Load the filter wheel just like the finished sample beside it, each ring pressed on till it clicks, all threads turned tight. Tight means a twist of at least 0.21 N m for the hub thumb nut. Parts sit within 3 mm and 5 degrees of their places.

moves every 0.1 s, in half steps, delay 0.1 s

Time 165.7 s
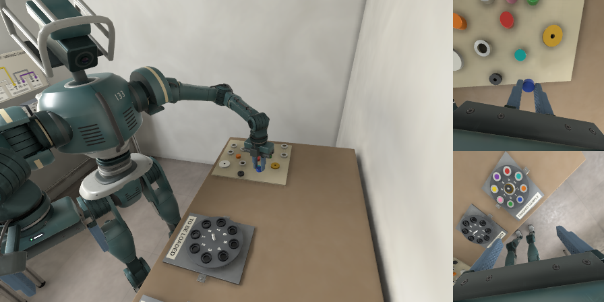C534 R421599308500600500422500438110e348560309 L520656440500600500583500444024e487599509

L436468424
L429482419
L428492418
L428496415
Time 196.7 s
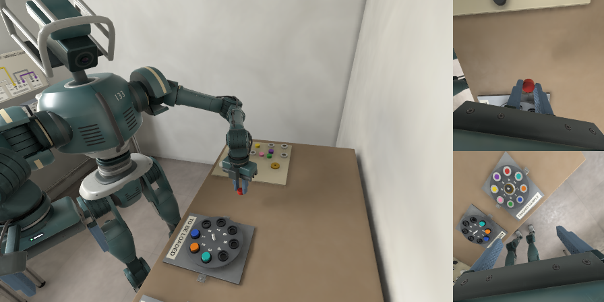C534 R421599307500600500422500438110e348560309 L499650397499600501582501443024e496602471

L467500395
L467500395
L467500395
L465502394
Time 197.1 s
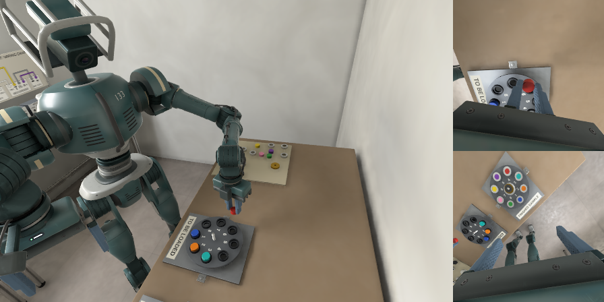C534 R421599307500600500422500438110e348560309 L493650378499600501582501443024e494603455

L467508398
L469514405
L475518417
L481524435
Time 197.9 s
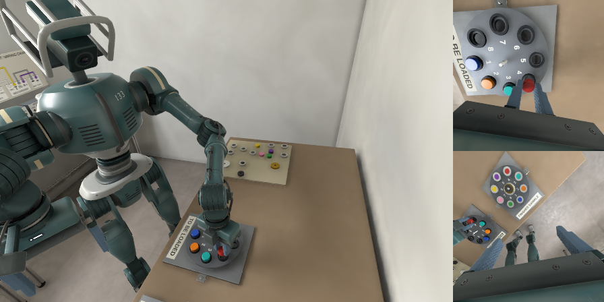C534 R421599307500600500422500438110e348560309 L484657349500600501582501443024e479602424

L498502499
hold
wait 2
L500504500
L500508500
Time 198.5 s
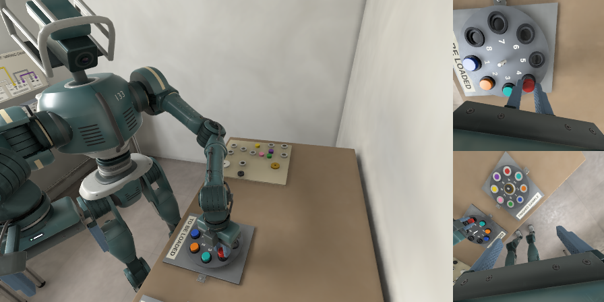C534 R421599307500600501422500438110e348560309 L484658349500600500582501443024e478602424

L498512499
L500512500
L500512500
L502510501
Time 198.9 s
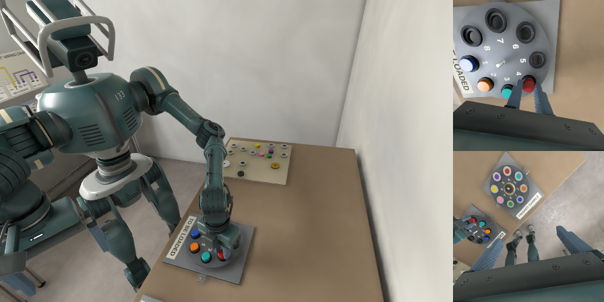C534 R421599307500600501422500438110e348560309 L484660349500600501582501443024e478603424

L500510500
L500512500
L498506499
hold
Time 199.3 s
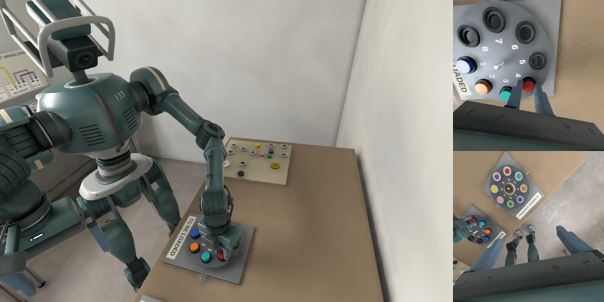C534 R421599308500600501422500438110e348560309 L484662349500600501582501443024e477603424

hold
L500504500500500500510
L500504500500500500508
hold
hold
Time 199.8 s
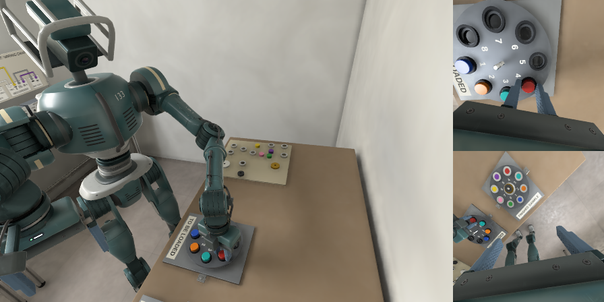C534 R421599307500600501422500438110e348560309 L484662349500600501582500443032e477604424

L500496500
L500486500
L500474503500500500505
L507464516
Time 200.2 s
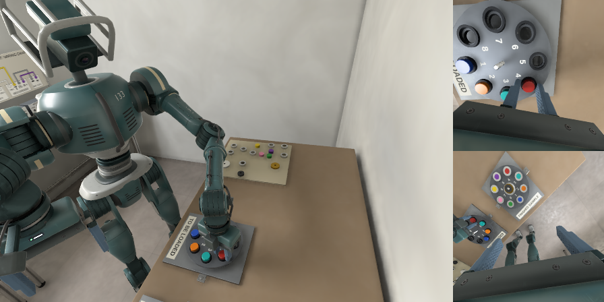C534 R421599307500600501422500438110e348560309 L484661349500600501582500443032e478603424

L518460538
L529466565e549496566
L535478586e554500586
L540488600
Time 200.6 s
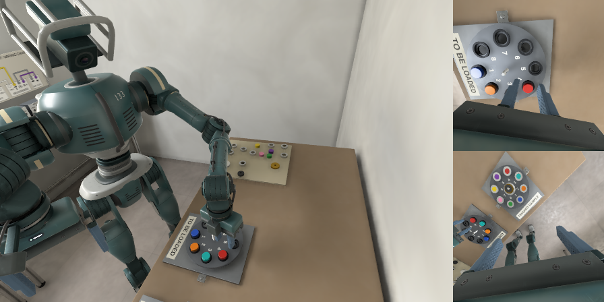C534 R421599307500600501422500438110e348560309 L487654356500600500582500443037e484602431

L541494604
L544498604
L544500604
L543500605
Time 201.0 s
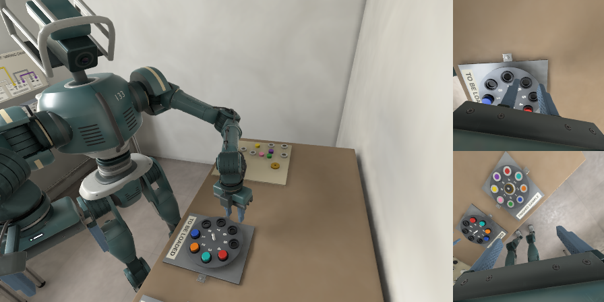C534 R421599307500600501422500438110e348560309 L497652380500600500582500443037e494603457

L545500606
L545502606
L544502604
L544502604
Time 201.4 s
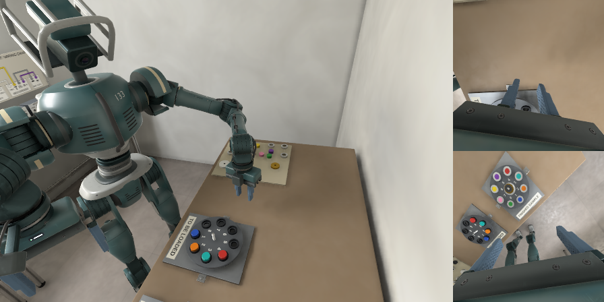C534 R421599307500600501422500438110e348560309 L505652399500600500582500443037e496602474

L544500604
L543500605
L543500605
L544500604
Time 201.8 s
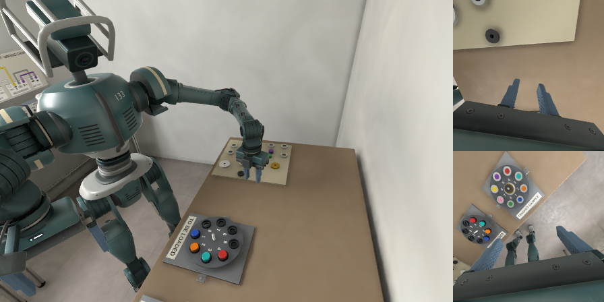C534 R421599307500600501422500438110e348560309 L514652421500600500582500443037e495598493

L544500604
L544500604
L544500604
L546500605
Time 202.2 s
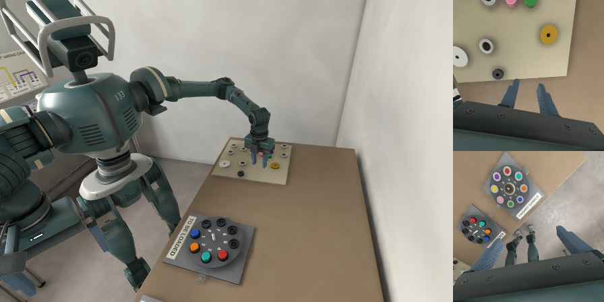C534 R421599307500600501422500438110e348560309 L523652443500600500582501443037e490590510

L544502604
L544504604
L543508602
L541518598
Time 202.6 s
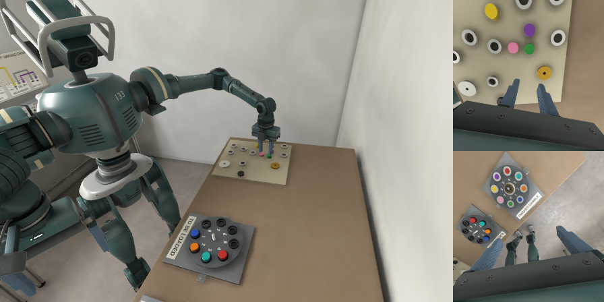C534 R421599307500600501422500438110e348560309 L532652465500600500582501443037e484582520

L537526590
L529536568
L520540548
L511536525500500500500
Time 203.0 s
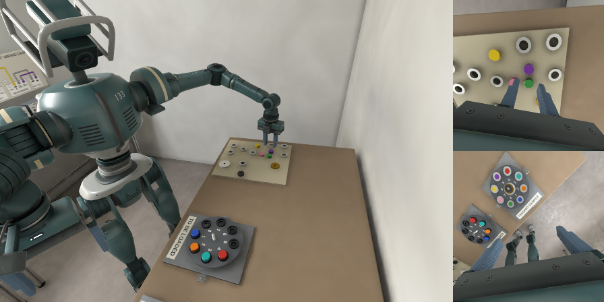C534 R421599308500600501422500438110e348560309 L540657483499600500582501443037e481579524

L505526512
L500516503
hold
hold
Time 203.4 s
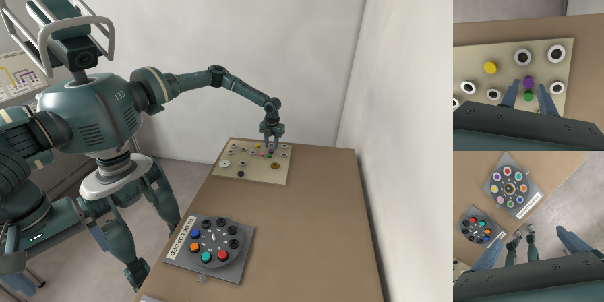C534 R421599307500600501422500438110e348560309 L541663487499600500582501443037e482581523

hold
hold
L500508500
L500516500
L498520499
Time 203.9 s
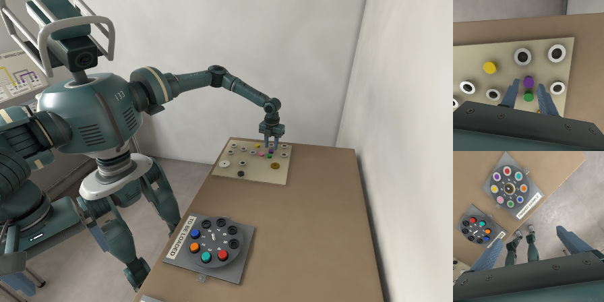C534 R421599307500600501422500438110e348560309 L541664487500600500582501443037e482581523

L501518498
L500512500
L500508500
L500504500
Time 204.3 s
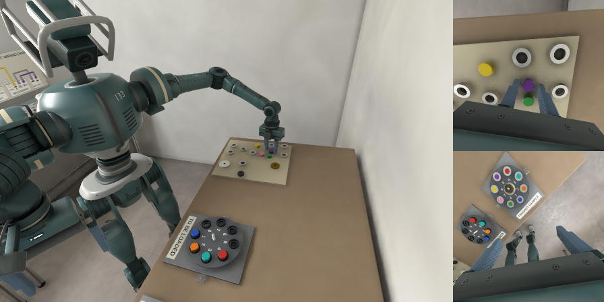C534 R421599307500600501422500438110e348560309 L541667487499600500582501443037e482583522

hold
hold
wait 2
L500500500500500500483
hold
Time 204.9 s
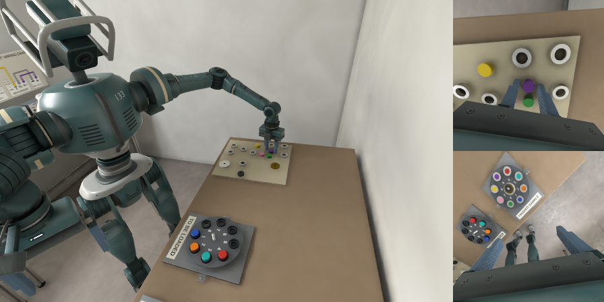C534 R421599307500600501422500438110e348560309 L541668487499600500582501443033e482583522

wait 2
L500500500500500500493
hold
L500492500
L500480500
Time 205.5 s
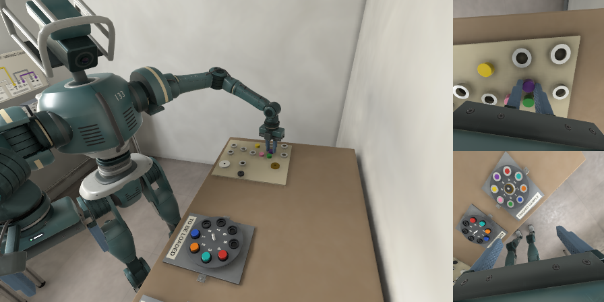C534 R421599307500600501422500438110e348560309 L541668487499600501582501443024e482583522

L498462496
L496446489
L489440470
L476442441
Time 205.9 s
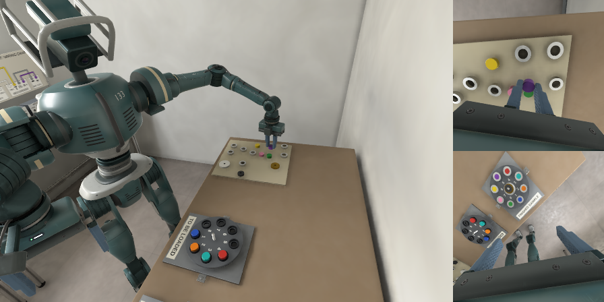C534 R421599307500600501422500438110e348560309 L541659485500600500582500443024e481580523

L468452417
L462468401
L459484396e524524468
L457494392e529526459
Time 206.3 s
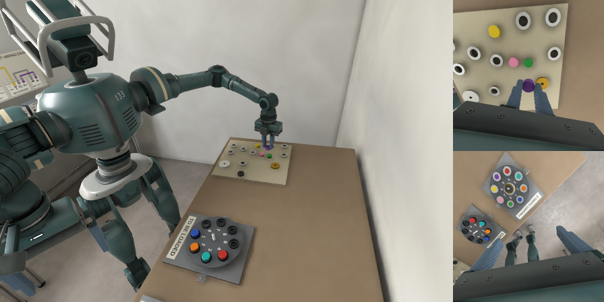C534 R421599307500600501422500438110e348560309 L534650467500600501582501443024e483581522

L459498392e531534450
L458500393
L457500392
L458500393
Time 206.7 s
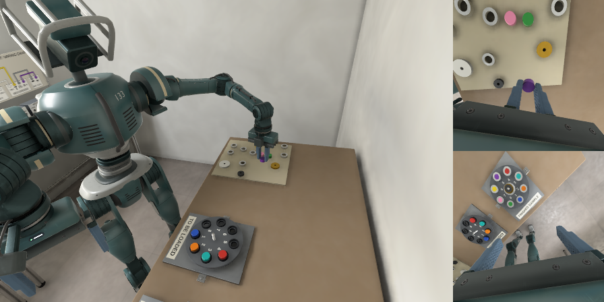C534 R421599307500600500422500438110e348560309 L525650445499600501582501443024e489588512

L458500393
L458500393
L459500392
L458500393
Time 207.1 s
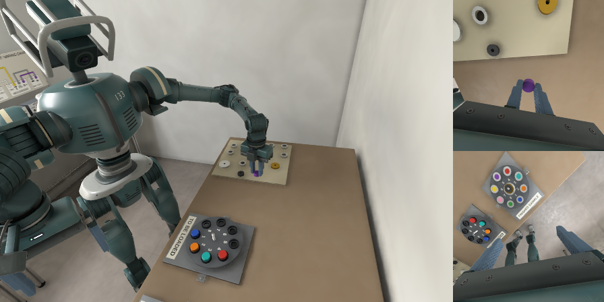C534 R421599307500600500422500438110e348560309 L516650422499600501582501443024e494596496

L458500393e512518404
L458500393
L459498392
L457500392
